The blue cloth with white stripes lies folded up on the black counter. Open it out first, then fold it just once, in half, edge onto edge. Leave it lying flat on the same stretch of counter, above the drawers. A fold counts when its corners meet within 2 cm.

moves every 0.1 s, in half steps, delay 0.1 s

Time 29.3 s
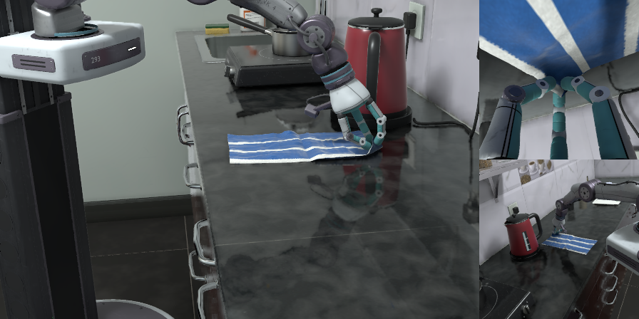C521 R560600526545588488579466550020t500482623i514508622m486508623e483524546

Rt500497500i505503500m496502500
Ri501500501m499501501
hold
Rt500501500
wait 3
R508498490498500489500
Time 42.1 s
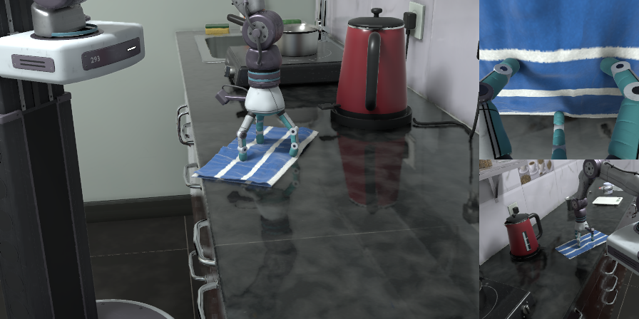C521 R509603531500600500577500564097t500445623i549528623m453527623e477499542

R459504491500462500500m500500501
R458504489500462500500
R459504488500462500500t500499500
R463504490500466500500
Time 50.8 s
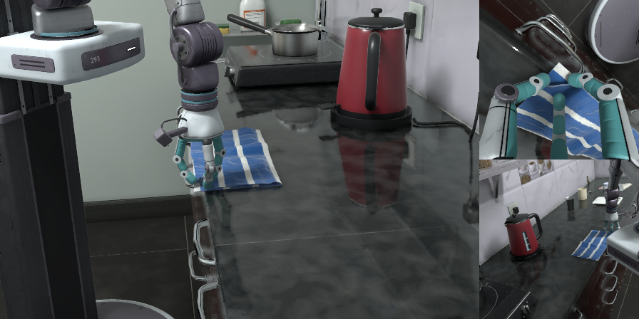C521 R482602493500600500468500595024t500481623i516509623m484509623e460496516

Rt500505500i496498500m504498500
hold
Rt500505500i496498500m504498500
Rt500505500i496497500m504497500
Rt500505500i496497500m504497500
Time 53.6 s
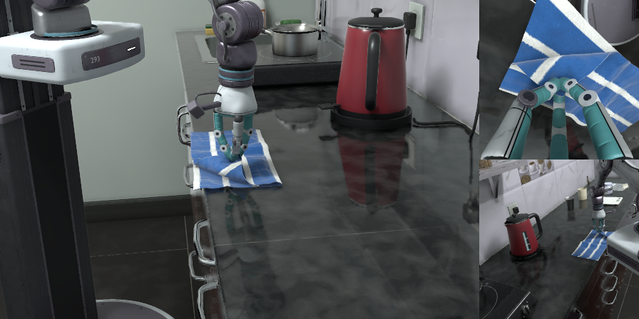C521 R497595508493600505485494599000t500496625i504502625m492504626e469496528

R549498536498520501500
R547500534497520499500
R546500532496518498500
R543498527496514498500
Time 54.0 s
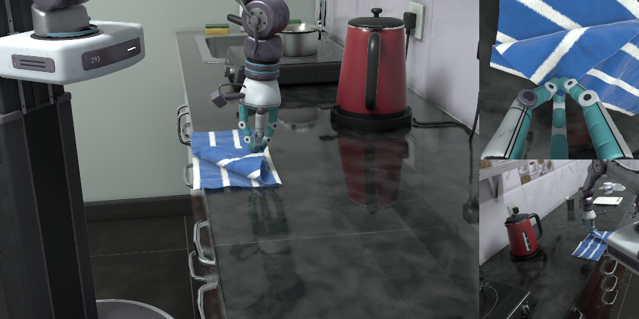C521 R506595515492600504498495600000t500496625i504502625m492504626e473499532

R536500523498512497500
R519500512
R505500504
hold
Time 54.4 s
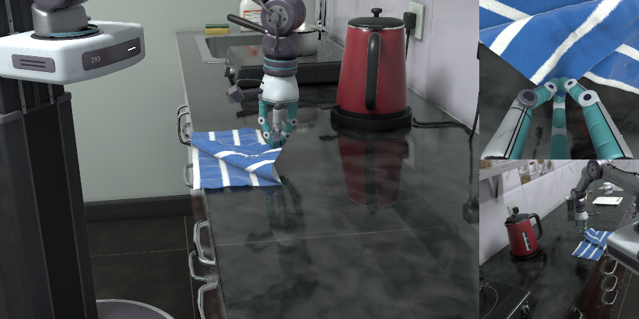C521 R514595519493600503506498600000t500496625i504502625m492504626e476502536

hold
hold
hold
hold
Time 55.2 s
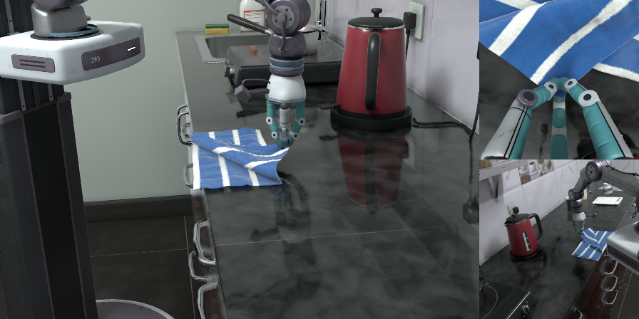C521 R519595521496600501513499599000t500496625i504502625m492504626e477504537

R547502503498526494500m534481470
R542502495500528496500
R532502491501524497500
R525500491499520498500
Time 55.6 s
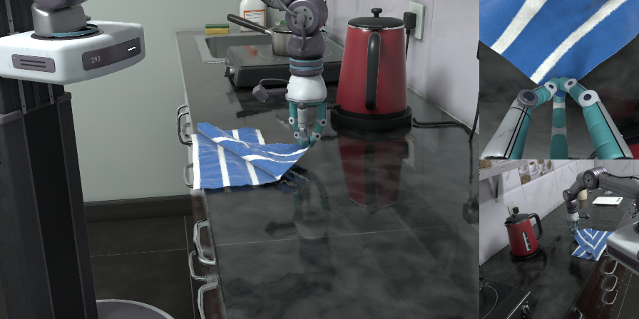C521 R529596521499600500532500595000t500496625i504502625m493504626e480512539

R513500494499512498500
R503500498
hold
R497498499500500500500
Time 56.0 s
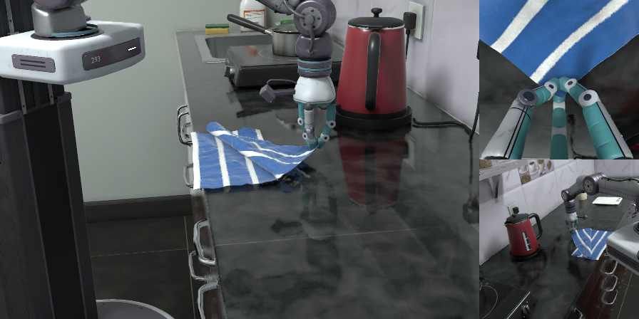C521 R532597521500600500539500592000t500496625i504502625m493504626e481518539

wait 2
R506500491498510494500
R518500484497520488500
R525502480495526482500
R527502478495528482500
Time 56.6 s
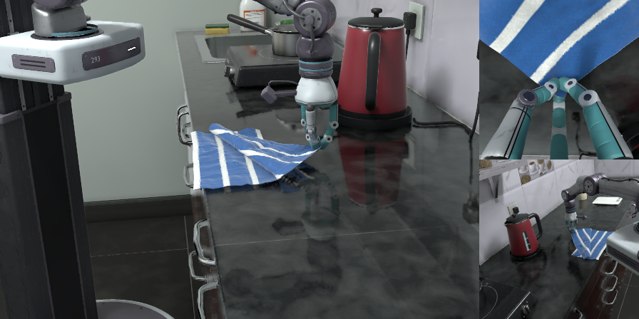C521 R534597519504600498545500589000t500496625i504502625m493504626e481519539

R524502475497528481500
R523502473497528481500
R521504473497528481500
R518504469499528479500
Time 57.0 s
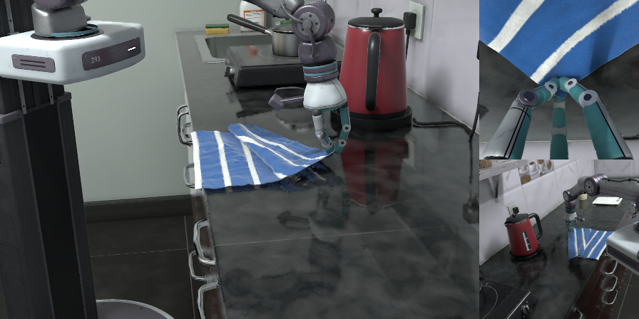C521 R540598514516598494562495578000t500496625i504502625m493504626e481520537

R516506466499528479500
R516506466499528479500
R514504465502528480500
R513504464502528480500
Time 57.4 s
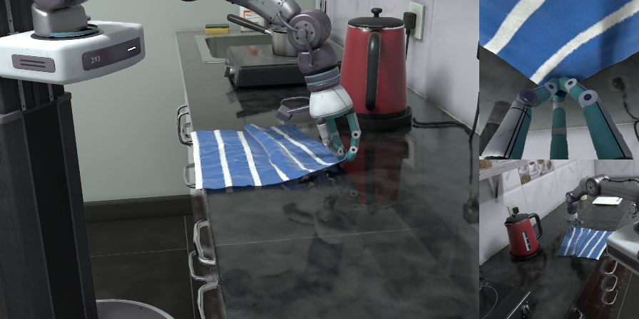C521 R544599507528595488575486564000t500496624i504502625m493504626e480521535

R510504468501526483500
R509504473502520485500
R504500483501512490500
R500498493
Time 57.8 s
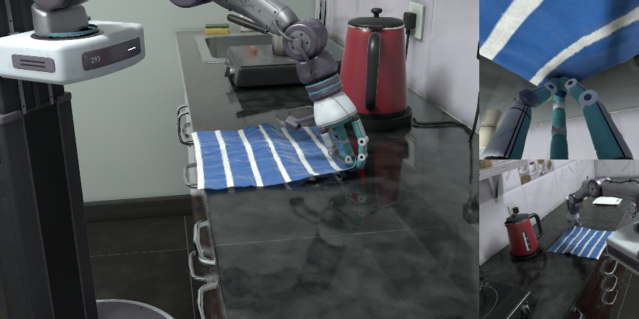C521 R547600501537591482584475549000t500496624i504502625m493504626e479524533

hold
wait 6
Rt500522484i473484474m530483473
Rt500507493i488493488m515491487
Rt500490498i506504496m497502496
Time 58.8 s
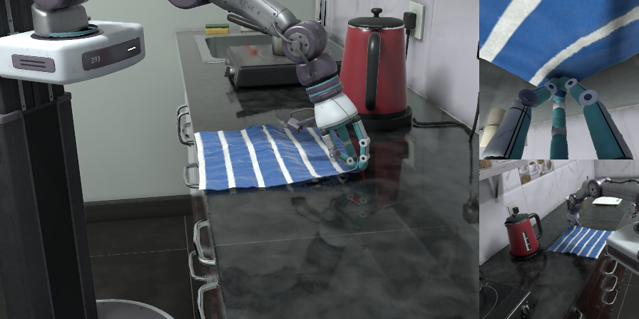C521 R548600500538591482584475548000t500496624i504502625m493504626e479524533

Rt500483499i513508498m489506497
Rt500482500i515509499m488507498
Rt500489501i511506501m490506501
Rt500497501i505503501m496502501
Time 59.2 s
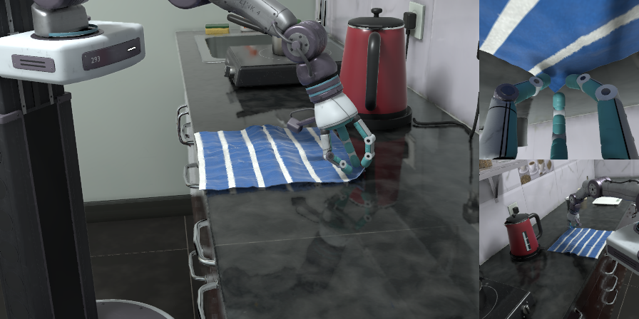C521 R548600500538591482584475548028t500478623i517510622m483510622e479524533

Ri501500501
hold
Rt500501500
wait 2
R508500490495500489500
R523502481489500479500
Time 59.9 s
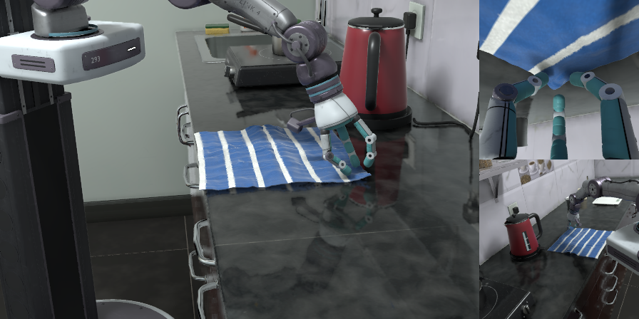C521 R548600500538591482584474548028t500479623i518511623m482510623e479524533

R532500475486500471500
R529492475487500473500
R508464483494500490500
R483438492501496509500t500494500i505503500m495503500
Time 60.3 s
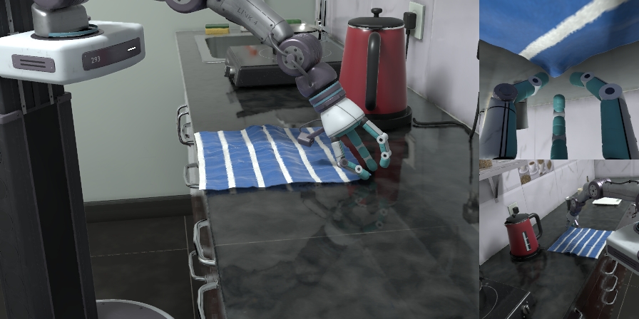C521 R554599495553581474579465551028t500479623i518511623m482510623e478525532

R446440494497488518500t500486500i512507500m488507500
R414462491490480521500
R395480488487476520500
R392490486487474520500
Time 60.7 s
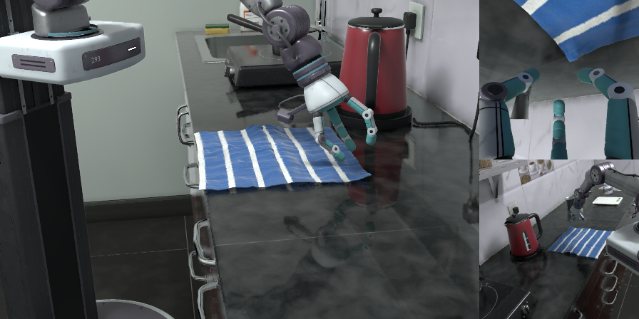C521 R542589494546585475577477560052t500467624i528516623m472516623e476509531

R392494483484474520500
R392496483486474519500
R392498483486474519500
R392500483484472520500
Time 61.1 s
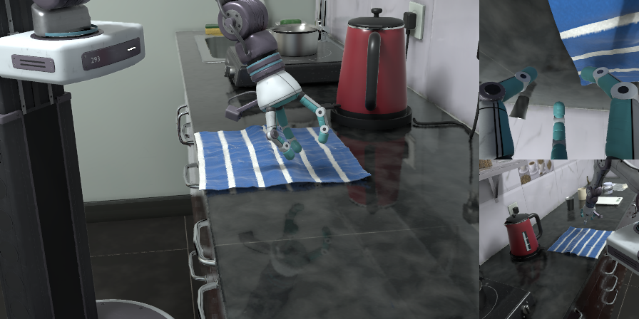C521 R521588491539588474566493575056t500465623i530517623m470517623e468494528

R398502481482472516500
R403504481481472515500
R407506481480472513500
R412508480478472514500
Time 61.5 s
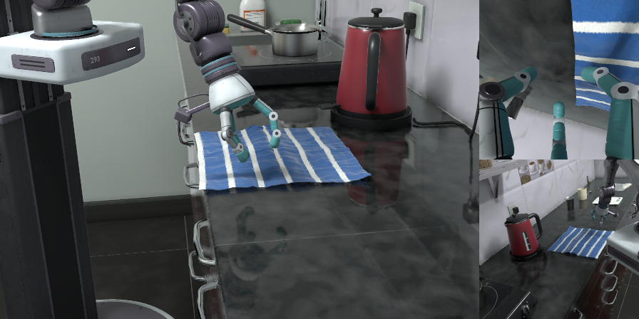C521 R500588489535588470549510586056t500465623i530517623m470517623e461487524

R414510481478474514500
R419514480478476514500
R434526485480480510500
R451538490485486507500
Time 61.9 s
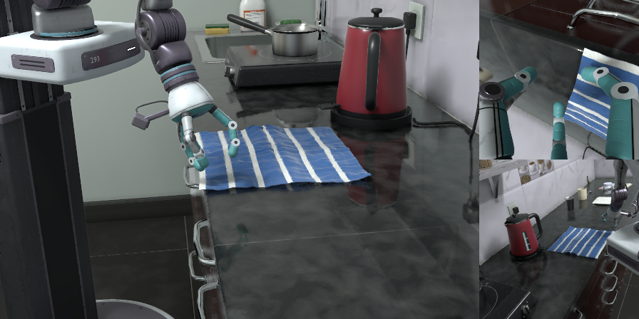C521 R484591485534586463531527591056t500465623i530517623m470517623e455486519

R472542494
R489538498496498500500
R497522499
hold
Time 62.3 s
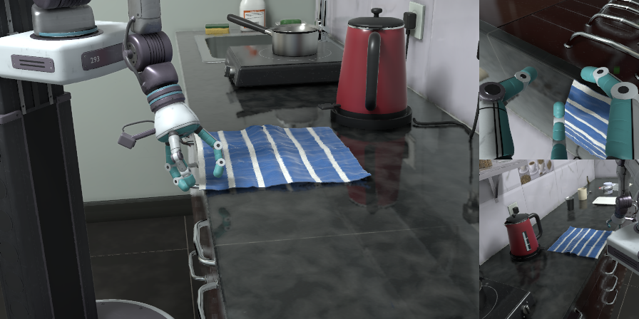C521 R480599485534585459525533591056t500465623i530517623m470517623e455494513

hold
hold
R506508498503500501500
R512514497
R515514498503500501500
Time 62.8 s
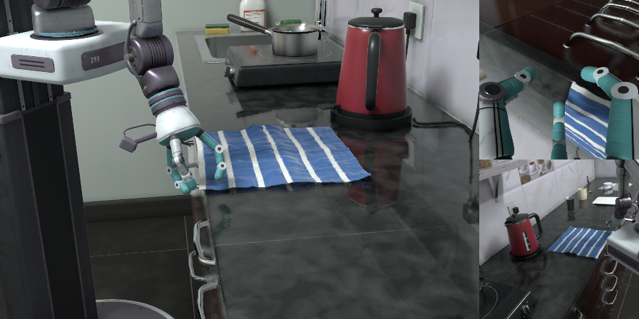C521 R480600484534585460525532591056t500465623i530517623m470517623e456494513

R516508499503500501500t500501500i499499500m501499500
R513500501503500501500t500505499i494496499m506497499
R508490502504500502500t500501500i499500500m501500500
R506486501508502505500
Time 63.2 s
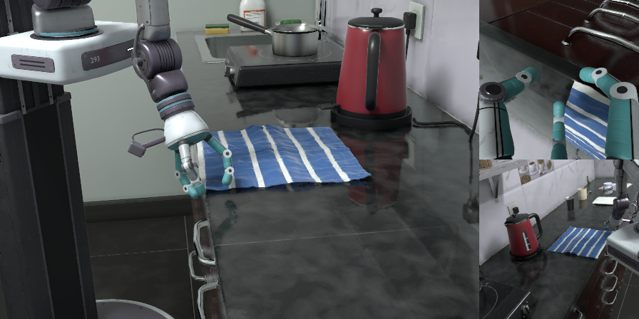C521 R484602484534586462525531592050t500468623i527516623m473516623e457496514

R507486500514504508500t500505500i496498500m504498500
R510492501519506512500t500505500m504498500
R512500504524506516500t500505500
R510504505526506519500t500504499i495497499m504497499
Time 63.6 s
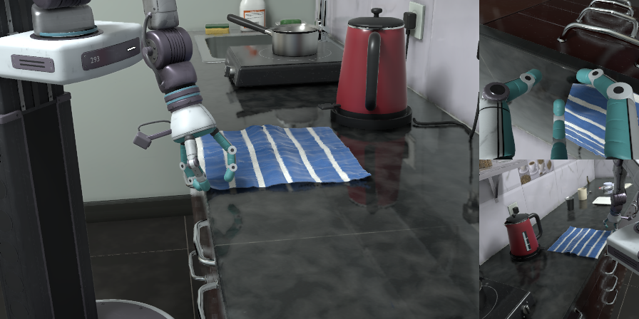C521 R485600485527592471526522594044t500472623i525514623m475514623e457493515

R510504505526504522500t500510497i488493496m512493496
R509504506526504522500t500501500i500500501m501500500
R509504506524504520500t500497501i503502501
R503502505516504514500
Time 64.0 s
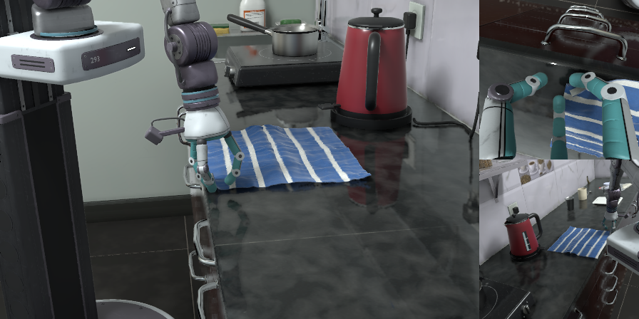C521 R487601486511599488527508596031t500477622i519511622m481511622e459495515

hold
R498500501
R498500501
hold
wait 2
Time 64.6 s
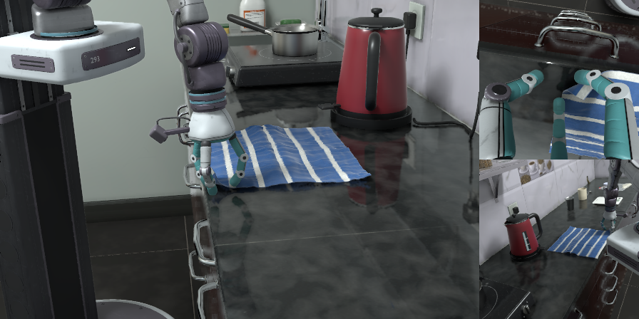C521 R488601487507599493528505596040t500473623i523513623m477513623e460498515

R498500501
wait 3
R495500503501486502500t500505500i496498500m504498500
R493500507500472504500
R491500508502466506500t500505500i496498500
R491500508502466506500t500504500i496498500m504498500
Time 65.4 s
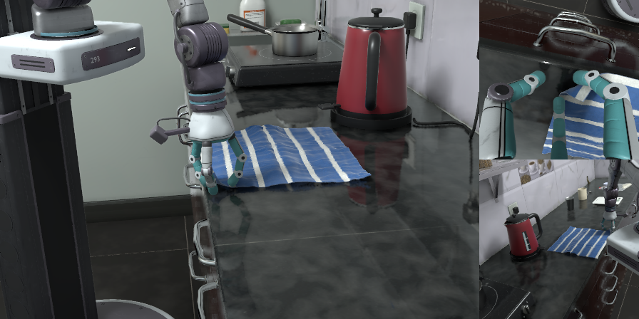C521 R487602488506600494519505598034t500476623i521512623m479512623e460498515

R489500509503466505500t500502499i497498499m502499499
R489498509503466505500t500510496i488493495m511493495
R491498508503466505500t500504499i495497499m504498499
R491498508503466505500t500509496i489493494m511494495
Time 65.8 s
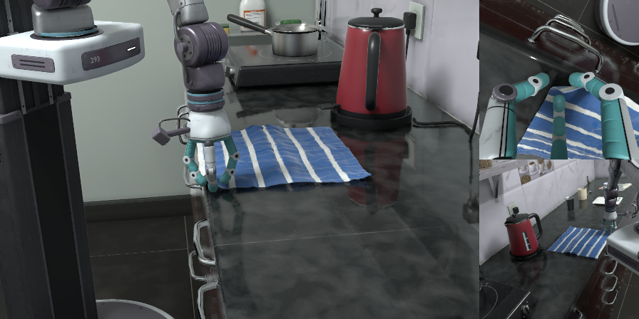C521 R486602490503600497494504600023t500482622i516509622m484509621e460497515

R491500508503468505500t500499501i500500501m499500501
R491500508503470505500t500495502i506503503m495503503
R493500504502480503500
Rt500496502
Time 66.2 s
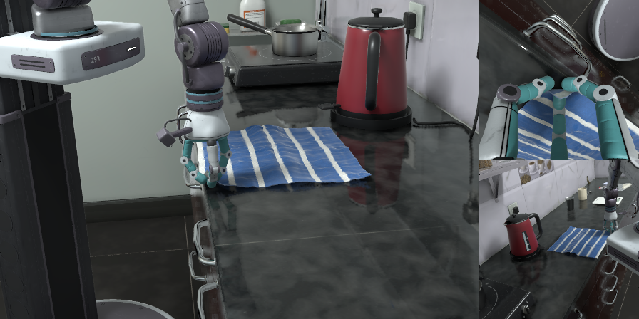C521 R484602491500600500471501596014t500485621i511506621m488507621e460497515

R498498501500500500500
hold
Rt500505500i496498500m504498500
R497500499
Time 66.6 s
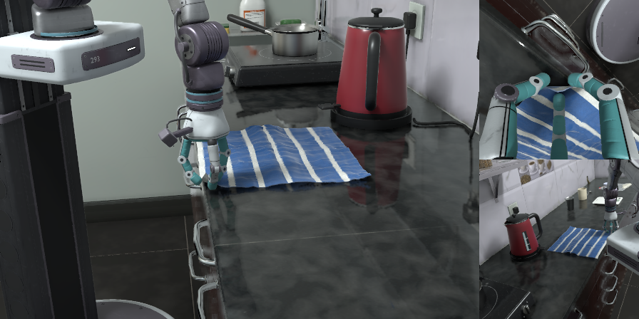C521 R484601492500600500468500595024t500481623i516509623m484509623e460497516

Rt500505500i495497500
Rt500505500i495497500m504498500
Rt500505500i495497500m504498500
Rt500505500i495497500m504498500
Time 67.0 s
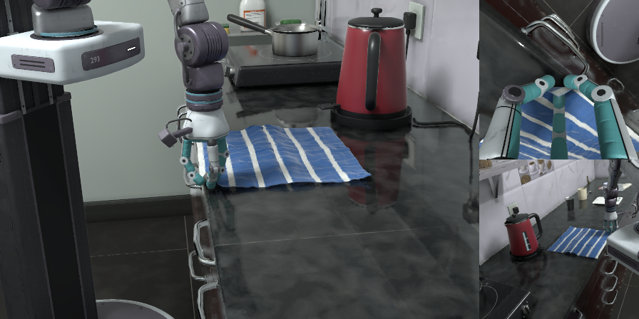C521 R484602492500600500468500595012t500488623i511506623m488507623e460497515

Rt500505500i495497500m504497500
Rt500505500i495497500m504497500
Rt500505500i495497500m505497500
Rt500505500i494497500m505497500
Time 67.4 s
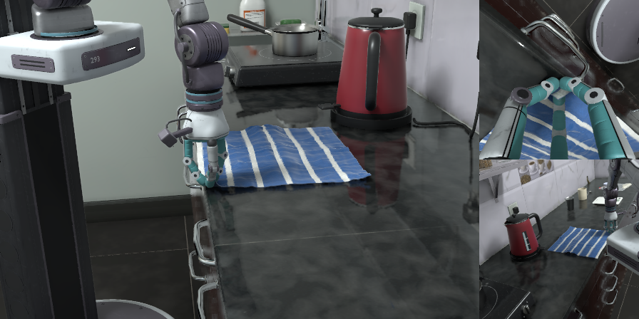C521 R484602492500600500468500595002t500493624i506504624m492505624e460497515

Rt500506499i492495501m506496499
Rt500507499m508495499
Rt500508496i488493493m512493493
Rt500516490i475485484m523487483
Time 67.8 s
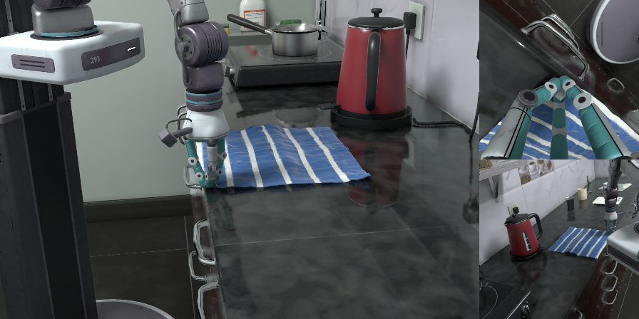C521 R484602492500600500468500595000t500496625i505503628m491505627e460497515

Rt500524483i464479472m532481472
Rt500525482i462478470m533481470
Ri462478469
Ri462478468m533481470
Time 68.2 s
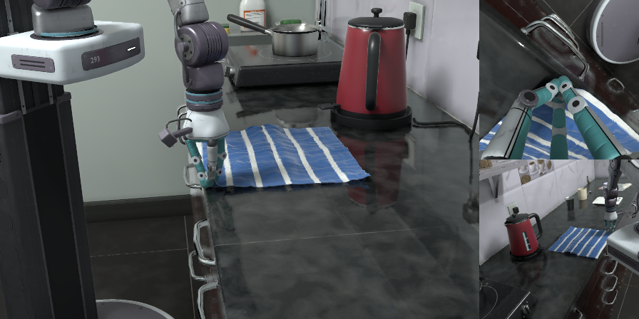C521 R484602492500600500468500595000t500498624i504502628m492505626e460497515

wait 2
R514486515504504502500
R530474528506506506500
R541470538507510507500
R546474542505514508500
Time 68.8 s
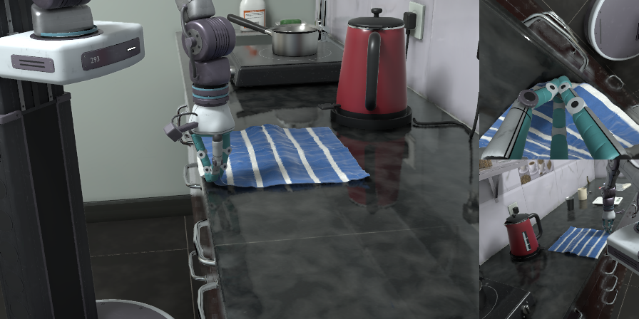C521 R487599494498600502470497595000t500498624i504502628m492505626e462497518

R548480546503518508500
R549488544502522506500
R551492543500522504500
R550496542499522503500
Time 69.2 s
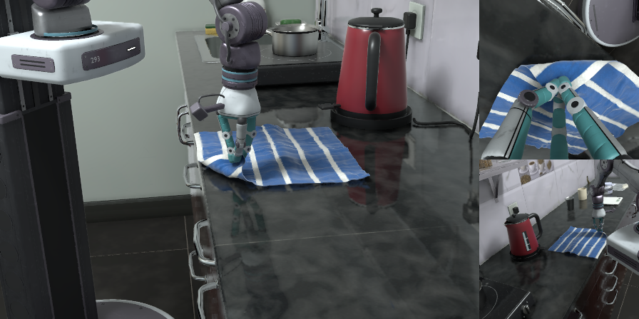C521 R497595504493600505482494598000t500498624i504502628m492505626e468497525

R552498541497522499500
R554500537496522498500
R556500536495520496500
R558502532494520494500
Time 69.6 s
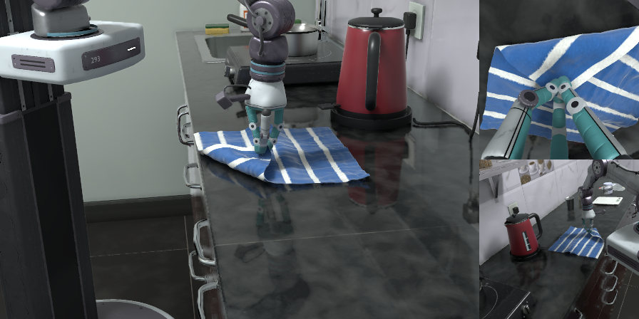C521 R511595513492600504500496600000t500498624i504502628m492505626e475503533

R558502527495524492500
R559504522494526490500
R557504511495530489500
R555504501495532489500
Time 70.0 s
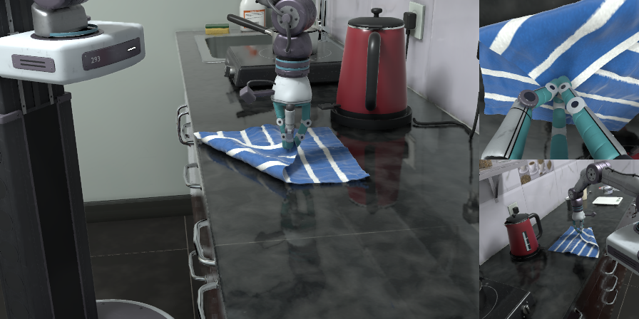C521 R522595518497600501515499599000t500498624i504502628m492505626e478507537

R545502493496530490500
R534500490498526494500
R518500491500516496500
hold
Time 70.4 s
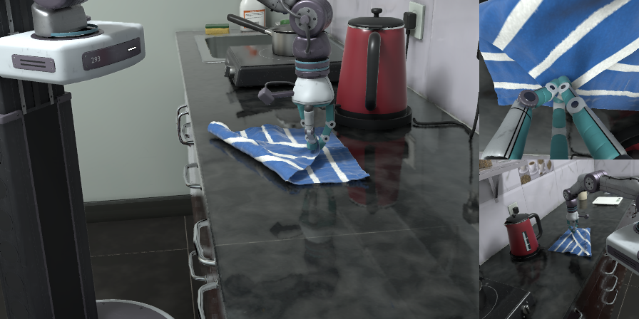C521 R532596518503600499536500593000t500498624i504502628m492505626e480517538

hold
hold
hold
R507498493498508494500
